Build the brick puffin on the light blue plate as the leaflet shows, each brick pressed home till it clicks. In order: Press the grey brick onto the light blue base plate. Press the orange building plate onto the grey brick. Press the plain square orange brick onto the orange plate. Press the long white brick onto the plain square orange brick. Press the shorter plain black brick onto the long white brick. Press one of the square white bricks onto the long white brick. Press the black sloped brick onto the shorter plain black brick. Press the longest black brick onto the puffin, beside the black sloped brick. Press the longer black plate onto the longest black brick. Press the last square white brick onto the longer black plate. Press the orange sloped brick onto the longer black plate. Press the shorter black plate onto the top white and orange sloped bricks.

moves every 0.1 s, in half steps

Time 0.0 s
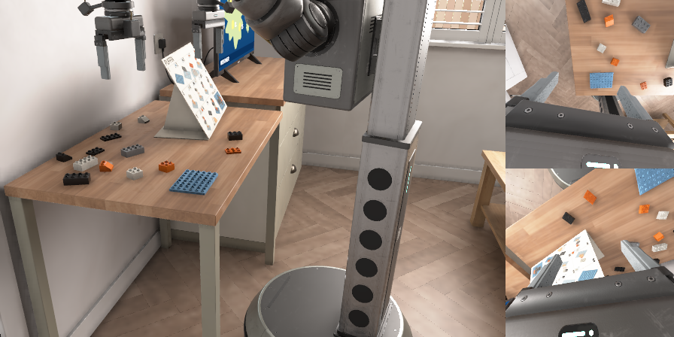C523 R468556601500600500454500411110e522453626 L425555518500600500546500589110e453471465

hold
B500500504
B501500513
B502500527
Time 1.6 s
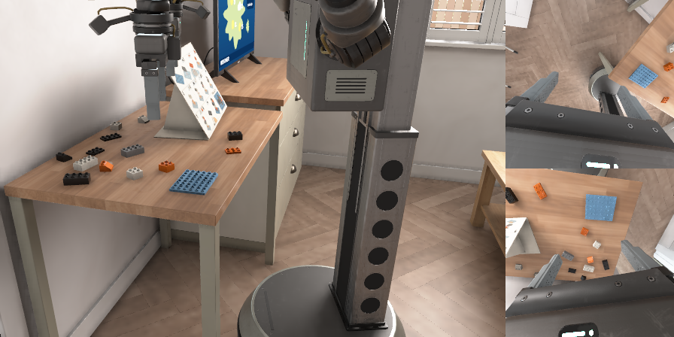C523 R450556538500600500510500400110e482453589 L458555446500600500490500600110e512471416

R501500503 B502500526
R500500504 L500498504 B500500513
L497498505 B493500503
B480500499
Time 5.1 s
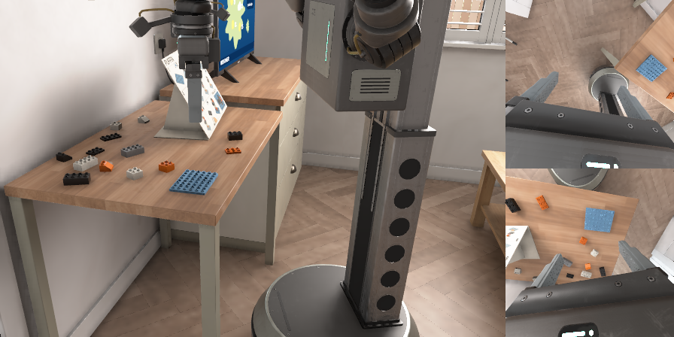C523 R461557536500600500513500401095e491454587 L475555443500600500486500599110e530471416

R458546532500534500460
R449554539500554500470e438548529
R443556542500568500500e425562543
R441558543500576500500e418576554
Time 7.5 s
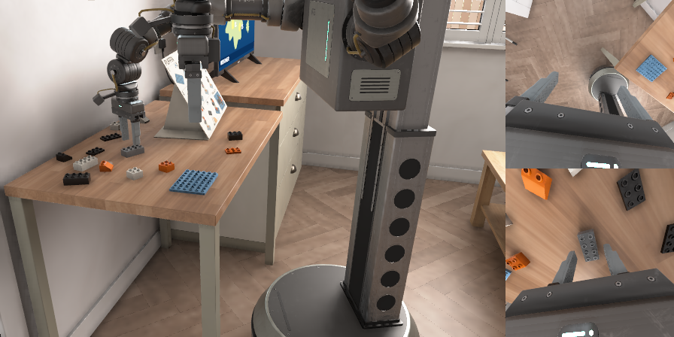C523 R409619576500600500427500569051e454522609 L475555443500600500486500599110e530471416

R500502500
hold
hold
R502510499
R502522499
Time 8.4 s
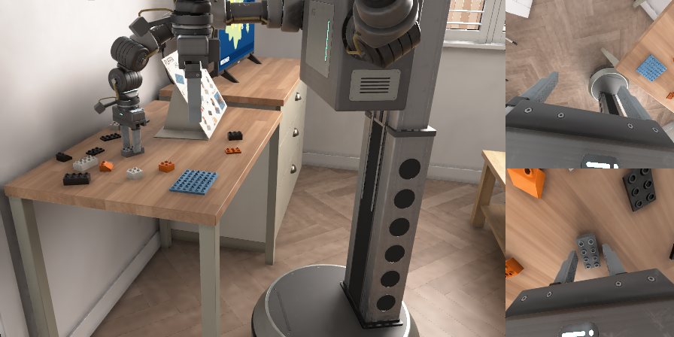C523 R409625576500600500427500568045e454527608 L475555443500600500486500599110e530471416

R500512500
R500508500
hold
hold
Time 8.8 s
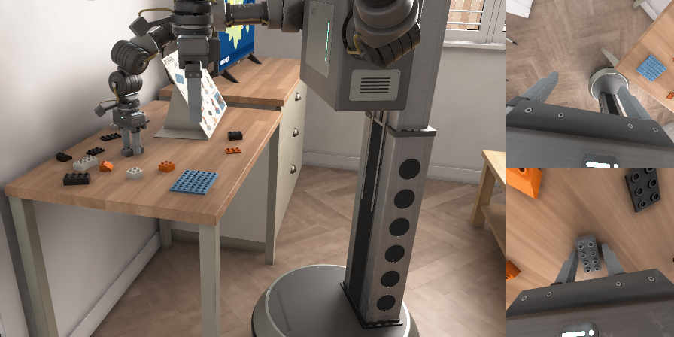C523 R409627575500600500427500568045e454528608 L475555443500600500486500599110e530471416

hold
R500500500500500500460
R500500500500500500460
R500500500500500500460
R501500502500500500465
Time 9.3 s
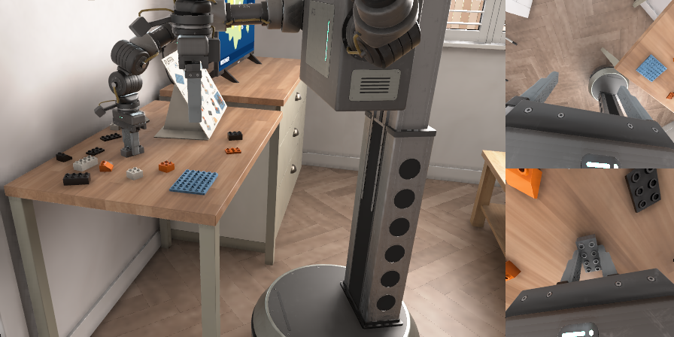C523 R409627575500600500427500568031e454528608 L475555443500600500486500599110e530471416

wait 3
R502502499
hold
hold
R500492500
R500478500
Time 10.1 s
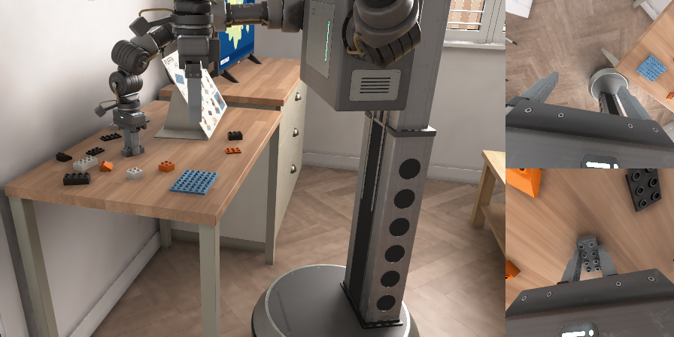C523 R409627576500600500427500568031e454528608 L475555443500600500486500599110e530471416

R500452500
R503432496500498500500
R514422488500496500500
R529426473500492500500
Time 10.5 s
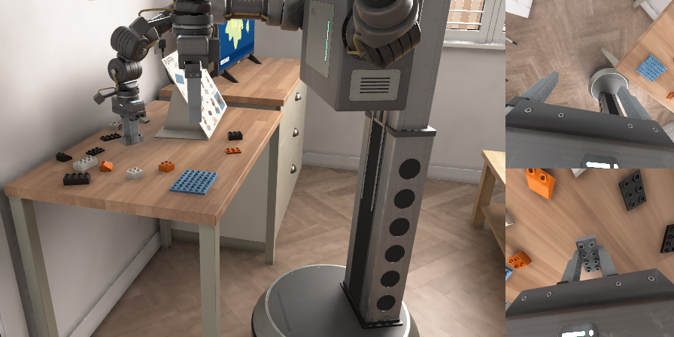C523 R409617575500600500427500568031e454520610 L475555443500600500486500599110e530471416

R552440454500484500500
R571456434500478500500
R582472424500476500500
R586484419499476498500
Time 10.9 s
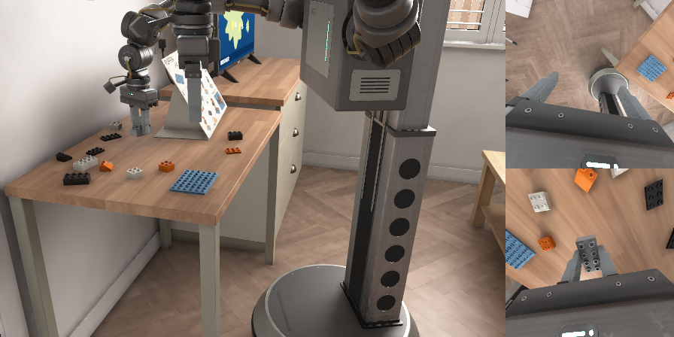C523 R422606564499600500419499558031e455512610 L475555443500600500486500599110e529471416

R588490418499476498500
R588496418499476498500
R589500420500476500500e508490443
R588504418500474500500
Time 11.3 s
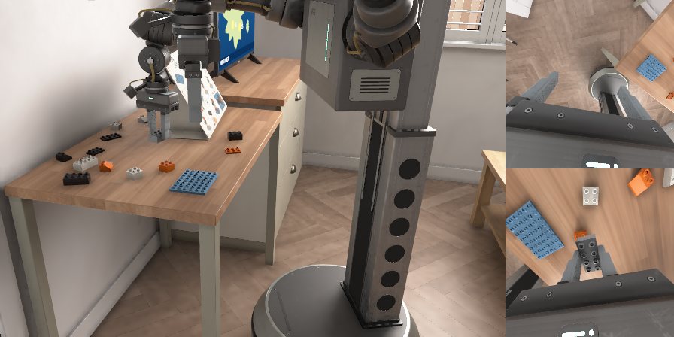C523 R436605550500600499411500546031e456510602 L475555443500600500486500599110e529471416

R589508420500474500500
R586514419499476498500
R582526424499478498500
R575538432500478500500
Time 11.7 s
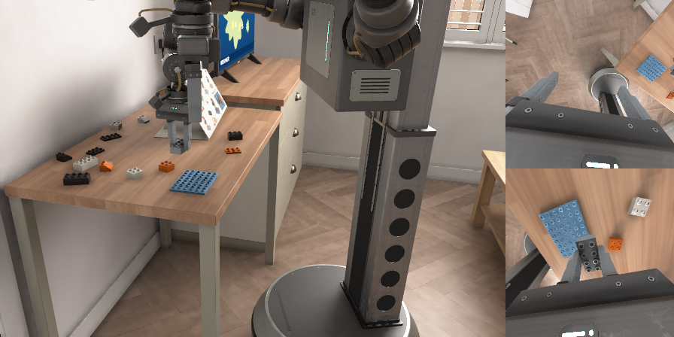C523 R455608533500600499404500529031e458511588 L475555443500600500486500599110e530471416

R555552450500482500500
R535560468
R515556485500496500500
R507544496
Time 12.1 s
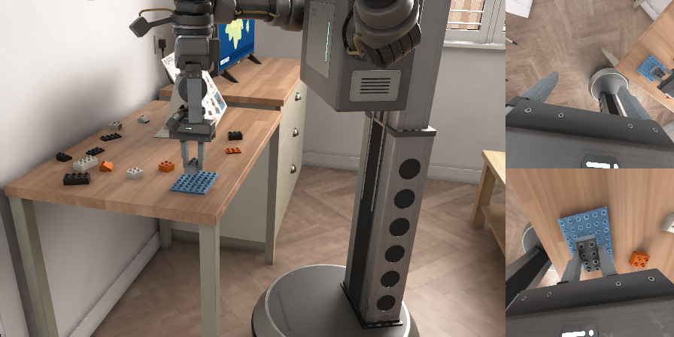C523 R463618525500600500402500521031e461519579 L475555443500600500486500599110e530471416

R501528502
R501514502
R500506500
hold
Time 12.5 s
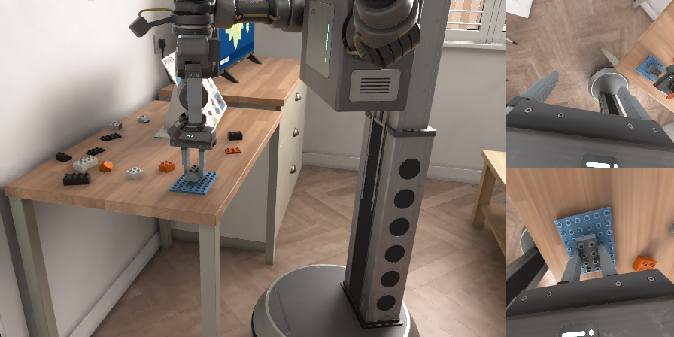C523 R463622525500600500402500520031e461522578 L475555443500600500486500599110e530471416

hold
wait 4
R500502500
R499506498
R499510498
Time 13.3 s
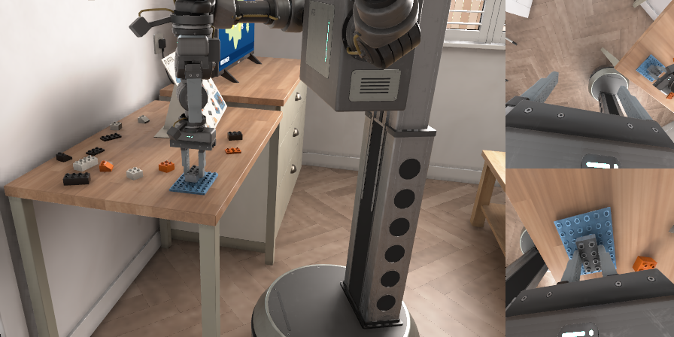C523 R463623525500600500402500520031e461523578 L475555443500600500486500599110e530471416

R499508498
R500508500
R501506502
R501506502
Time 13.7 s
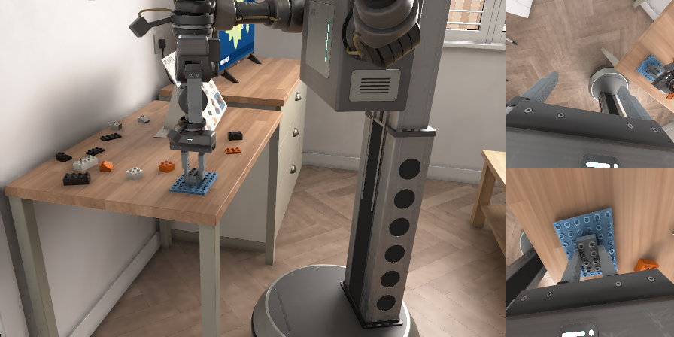C523 R463624525500600500402500520031e461524578 L475555443500600500486500599110e530471416

R501508502
R500512500
R500516500
R501520502
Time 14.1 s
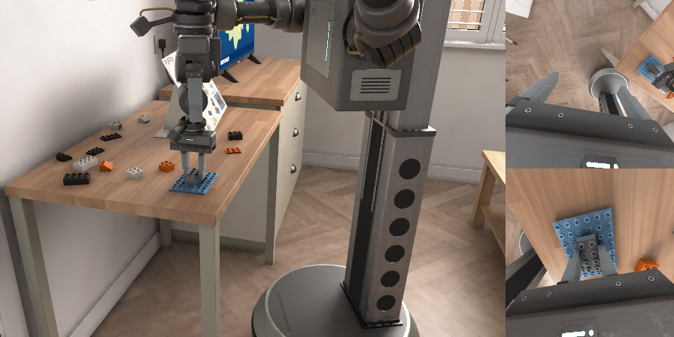C523 R463624525500600500402500520031e461524577 L475554443500600500486500599110e530471416

R501524502
R501528502499500498500
R501528502
hold
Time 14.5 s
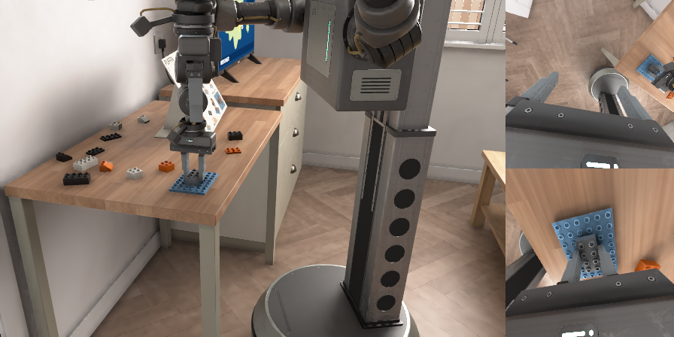C523 R463625525500600499402500520031e461525578 L476554443500600500486500599110e530471416

hold
R501518502
R501508502
R501506502
R501504502
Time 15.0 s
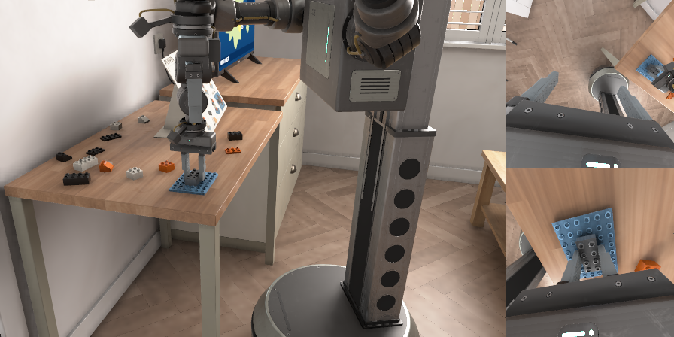C523 R463625525500600499402500520031e461525578 L475555443500600500486500599110e530471416

hold
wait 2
R500504500500500500516
hold
hold
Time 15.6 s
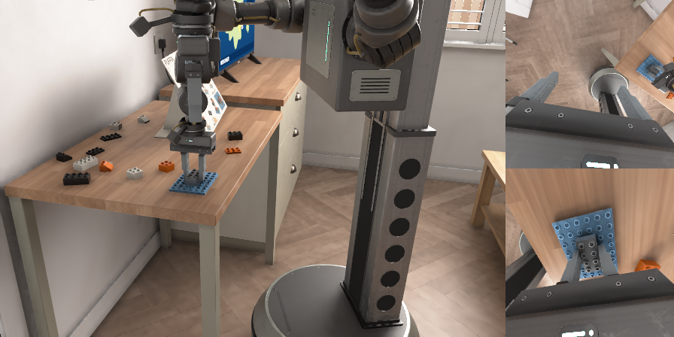C523 R463625525500600499402500520040e461525578 L475554443500600500486500599110e530471416

hold
hold
hold
R501500502
R501490502
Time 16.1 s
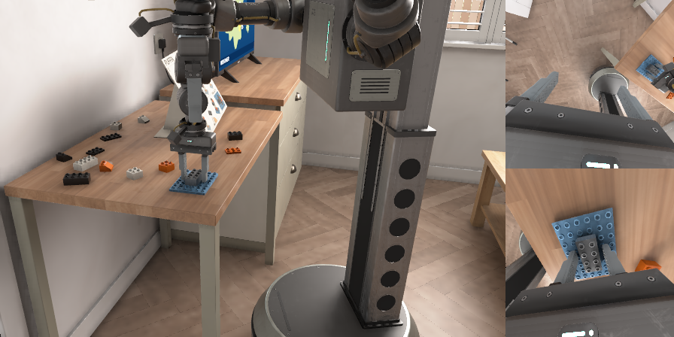C523 R463625525500600499402500520047e461525578 L475555443500600500486500599110e530471416

R500476500500500500504
R499450503
R502430508500504500500
R511424528500516500500
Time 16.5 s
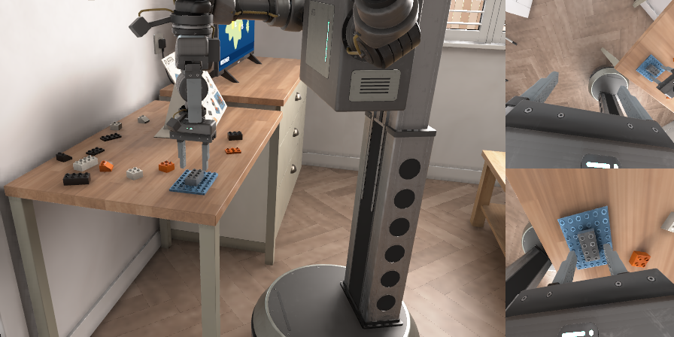C523 R464615526500600499402500522051e460519580 L475555443500600500486500599110e530471416

R521434552500530500500
R531452583500546500500e482464576
R540470603499556498500
R546486614501560497500
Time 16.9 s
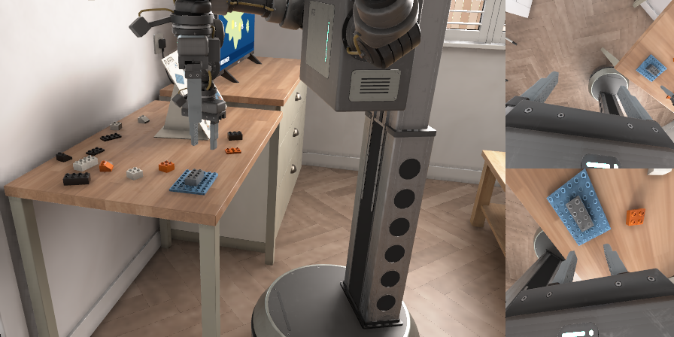C523 R470607542499600499414500551051e457511593 L475555443500600500486500599110e530471416

R548494617502560499500
R548500617502560499500
R548506617502560499500
R548514617501562497500e498510592
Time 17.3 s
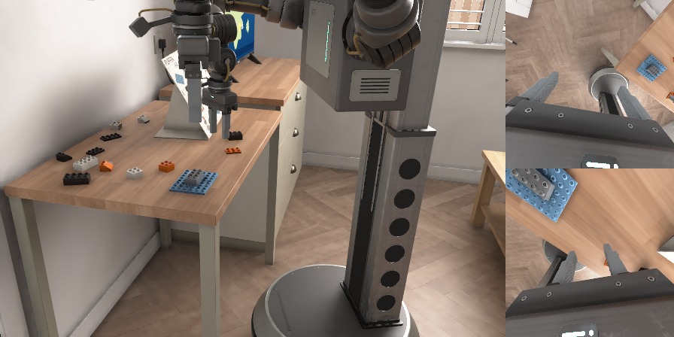C523 R479607564499600499441500580051e455512612 L475555443500600500486500599110e530471416

R546522614502560499500
R540532599500554500500
R532542576500544500500
R520544549502530499500
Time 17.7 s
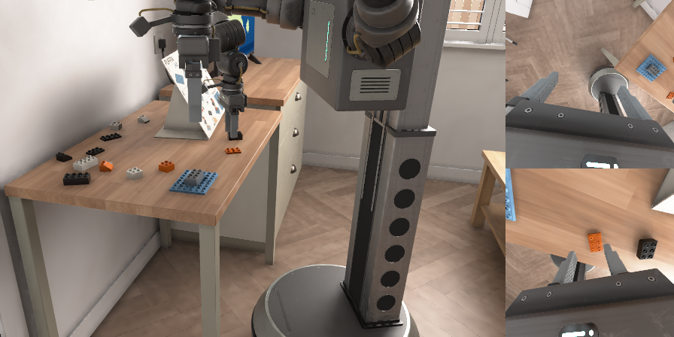C523 R486613582499600499471501596051e455518627 L475555443500600500486500599110e529471416

R510540527502516499500
R503530510
R502518504
R500508500
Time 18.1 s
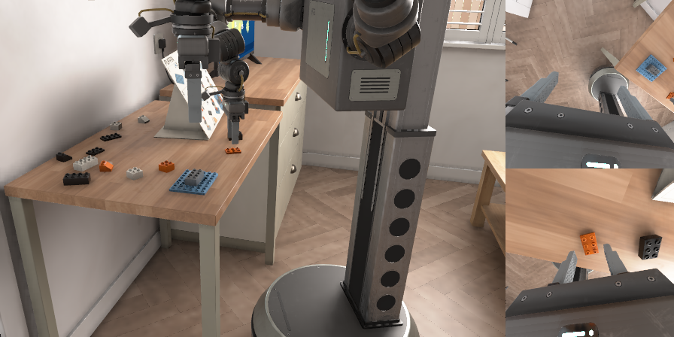C523 R487618584500600500475500597051e455524629 L475555443500600500486500599110e530471416

hold
hold
hold
R500508500
R500518500
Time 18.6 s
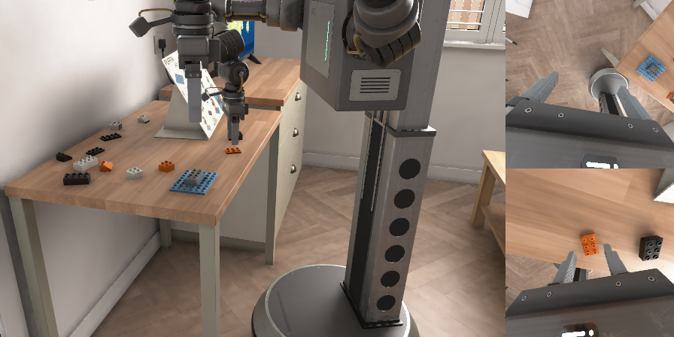C523 R487619584499600500475500597051e455525629 L475555443500600500486500599110e530471416

R501528502
R499532503
R498530501
R500526500500500500494
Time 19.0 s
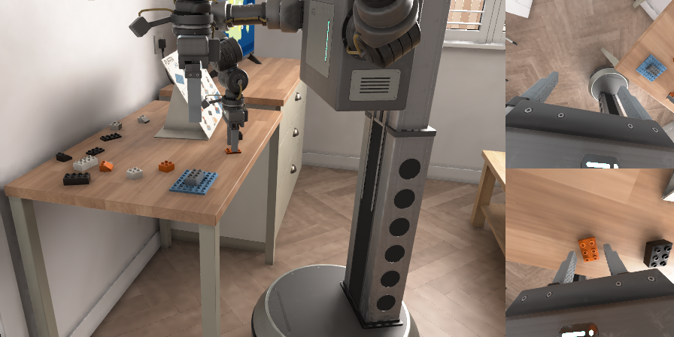C523 R486625584500600500475500597051e456530630 L475555443500600500486500599110e530471416

R502518499
R500514500
R500508500
hold
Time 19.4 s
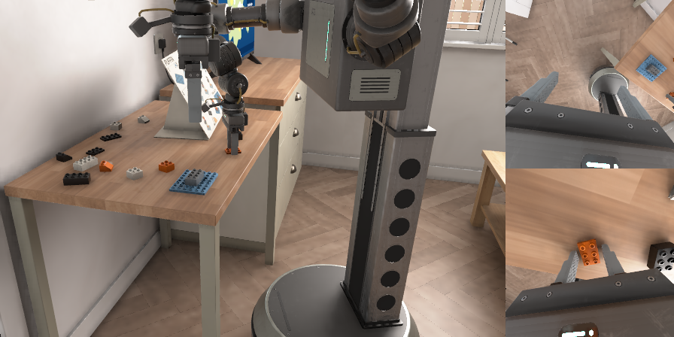C523 R486628584500600500475500597045e456533630 L475555443500600500486500599110e530471416

R500502500
hold
R500500500500500500460
R500500500500500500460
R500500500500500500460
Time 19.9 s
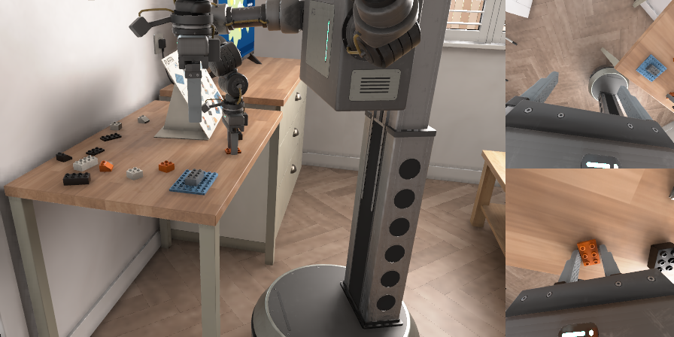C523 R486628584500600500475500597031e456533630 L475555443500600500486500599110e529471416

R500500500500500500464
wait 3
R500502500
hold
hold
R501492502
R501478502
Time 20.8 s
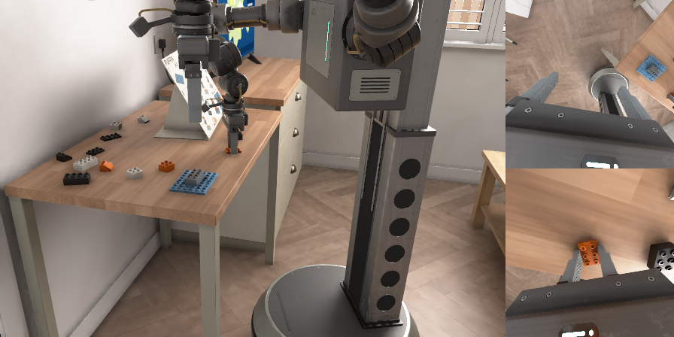C523 R486627584500600500475500597031e456533630 L475555443500600500486500599110e529471416

R500452500e495448496
R497430499500498500500
R486416503500486500500
R473412510500476500500
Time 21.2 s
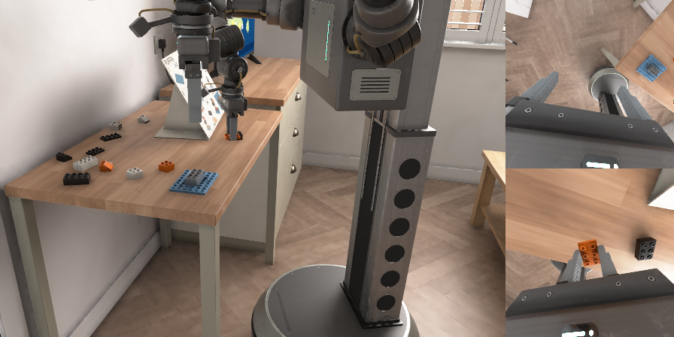C523 R485614585499600500470500595031e455521630 L475555443500600500486500599110e529471416

R466416516500470500500
R467426523500470500500
R476444522500476500500e522434540
R483462518500484500500e521440525
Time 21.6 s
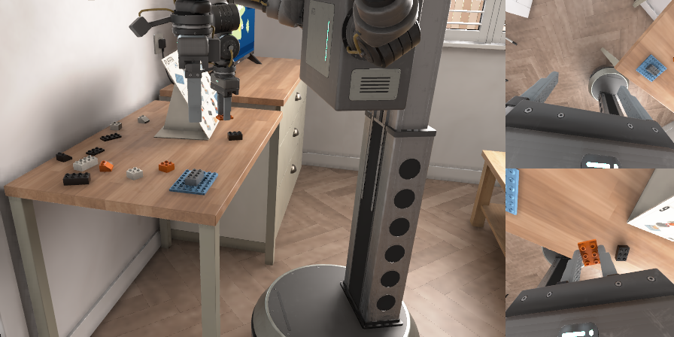C523 R479601589499600499453500588031e459507639 L475555443500600500486500599110e529471416

R491476512500490500500e515456515
R495486507
hold
hold
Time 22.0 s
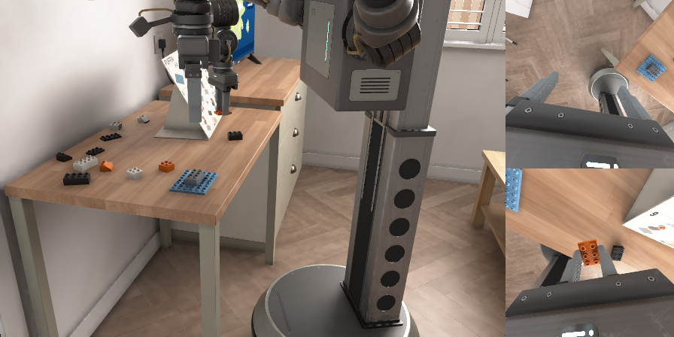C523 R478598590499600499450500587031e461501642 L475555443500600500486500599110e530471416

hold
R500500500
hold
B500500503
B500500512
B500500526
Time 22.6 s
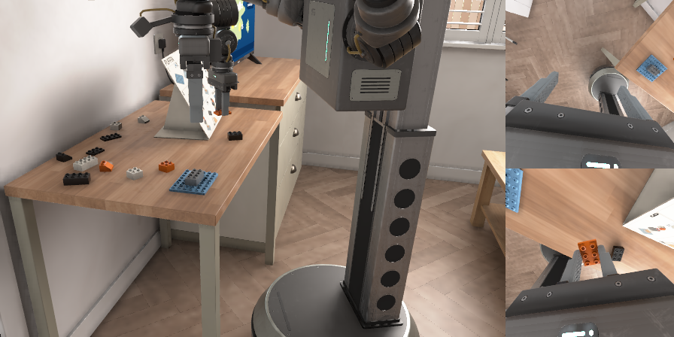C523 R478598589499600499450500586031e460501640 L476555442500600500485500599110e531471416

L503500496 B500500541
R500498496 B500500553
B500500562
L502500499 B500500569
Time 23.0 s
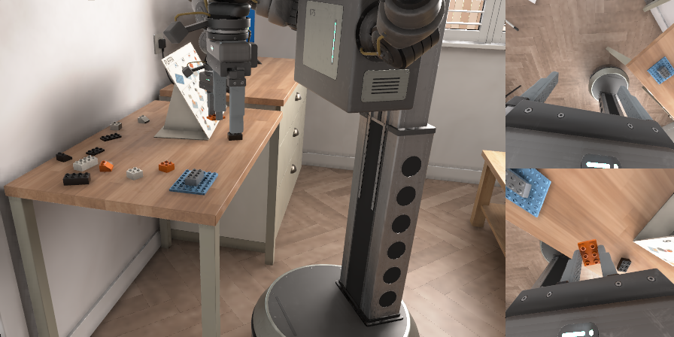C523 R473598574499600499438500578031e449501623 L493555429500600500470500596110e551471411

B500500573
R500500500 L502498501 B500500577
B500500577
B500500574
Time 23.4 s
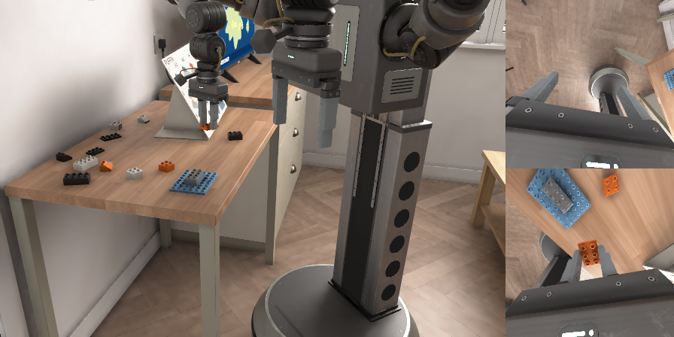C523 R471598551500600499422500562031e436501593 L523554414500600500450500587110e584471409

B500500568
B500500560
B500500552
R500500502 L498500502 B500500540
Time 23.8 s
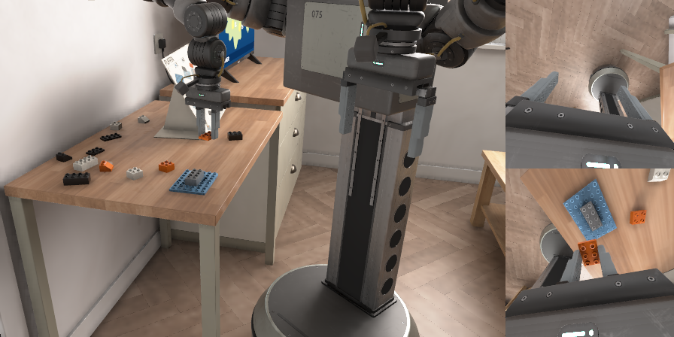C523 R473598532500600499412500547031e431501567 L549554406500600500435500576110e609471412

R500500502 L498500500 B500500527
B500500512
R498502504 L494498501
hold
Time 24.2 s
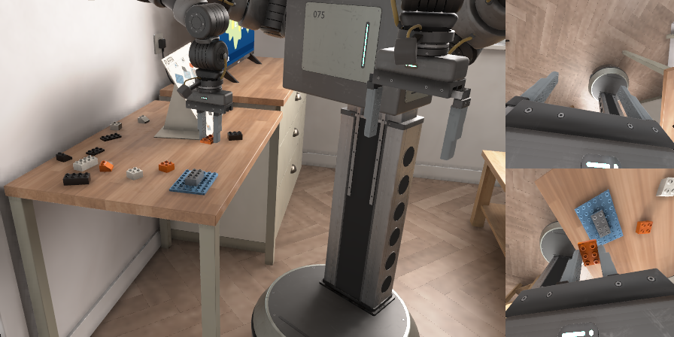C523 R474598526500600499410500543031e430501559 L556555405500600500431500573110e616471414

hold
hold
hold
R494508499500498500500
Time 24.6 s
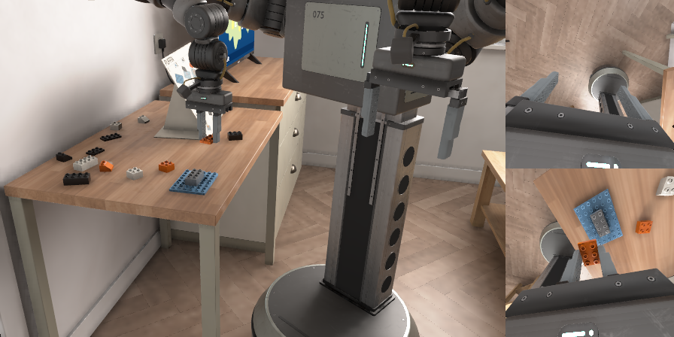C523 R474598527500600499410500543031e430502560 L556554405500600500431500573110e616471414

R486520500500494500500
R470540503500484500500
R458554501500476500500
R456566501500470500500
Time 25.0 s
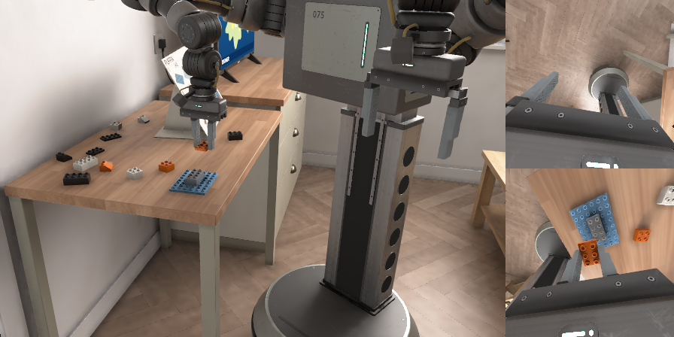C523 R470603527500600499407500537031e428508563 L555554405500600500431500573110e616471414

R464566500500472500500
R480558502500480502500
R492544499500490502500
R500528500
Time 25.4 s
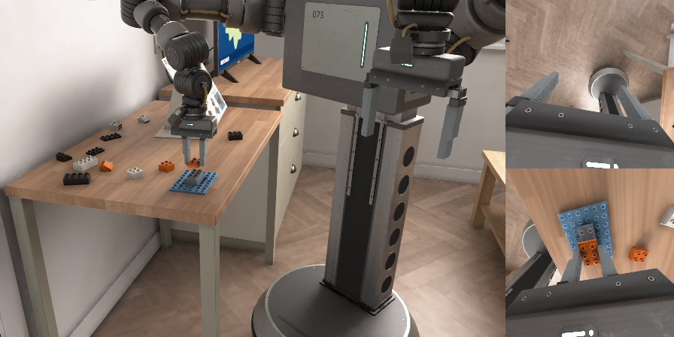C523 R464615527500600500402500521031e426518565 L555554405500600500431500573110e616471414

R500516500
R500506500
hold
hold
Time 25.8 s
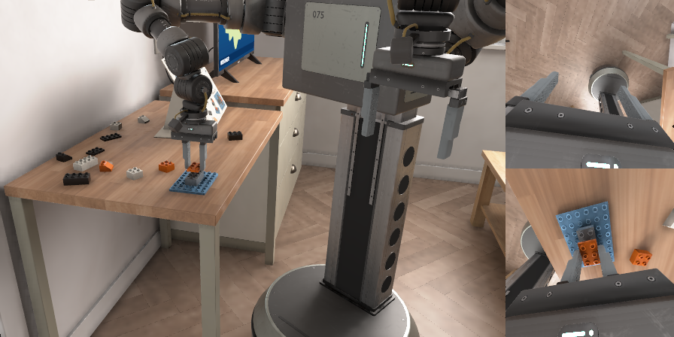C523 R464618527500600500402500521031e426520564 L555554405500600500431500573110e616471414

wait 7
R498504500500498500500
R498508500
R498510500
R500510500
